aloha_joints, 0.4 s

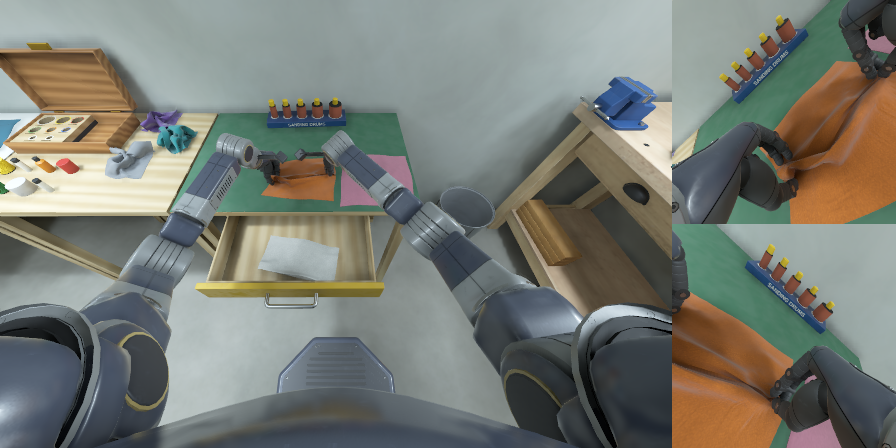R joints -8 62 -48 38 17 -53 37, 712 22 837, 10 1 -99, 99 10 10, 0, tips 16 33 123, 24 44 123, 6 43 123, -10 43 56, -22 42 51. L joints 30 56 -56 60 36 -60 12, 677 220 835, 1 0 -100, -99 10 -1, 26, tips 16 -27 124, 24 -68 125, 6 -67 124, -10 -41 60, -21 -40 54. Torso joints 550. Base. Head 0 56. Camera 106 1 1399, 56 0 -83, 0 -100 0
[0.519, 0.973, -0.975, 1.050, 0.630, -1.051, 0.218, 0.27, 0.016, -0.027, 0.124, 0.024, -0.068, 0.125, 0.006, -0.067, 0.124, -0.010, -0.041, 0.060, -0.021, -0.040, 0.054, -0.132, 1.089, -0.845, 0.665, 0.298, -0.930, 0.650, 0.00, 0.016, 0.033, 0.123, 0.024, 0.044, 0.123, 0.006, 0.043, 0.123, -0.010, 0.043, 0.056, -0.022, 0.042, 0.051, 0.550, 0.000, 0.000, 0.000, -0.001, 0.978]

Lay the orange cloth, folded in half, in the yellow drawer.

[0.533, 0.953, -0.981, 1.076, 0.615, -1.046, 0.225, 0.73, 0.015, 0.001, 0.125, 0.024, -0.092, 0.127, 0.006, -0.094, 0.127, -0.010, -0.040, 0.065, -0.021, -0.039, 0.058, -0.132, 1.089, -0.845, 0.669, 0.297, -0.934, 0.652, 0.00, 0.018, 0.056, 0.114, 0.018, 0.034, 0.118, 0.004, 0.034, 0.117, -0.010, 0.043, 0.056, -0.021, 0.041, 0.051, 0.550, 0.000, 0.000, 0.000, 0.000, 0.978]
